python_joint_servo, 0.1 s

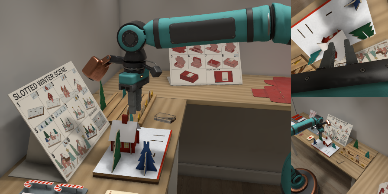R joints -13 -10 108 0 83 14, 537 109 184, 0 0 -100, 3 100 0, 22. Base. Camera 104 933 548, 41 -85 -33, -90 -43 0
arm.servo_j([-0.224, -0.181, 1.878, 0.003, 1.445, 0.250])
arm.gripper.move(0.022)
base.move(0.000, 0.000, 0.000)

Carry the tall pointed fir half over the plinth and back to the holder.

arm.servo_j([-0.113, -0.106, 1.800, -0.009, 1.449, 0.358])
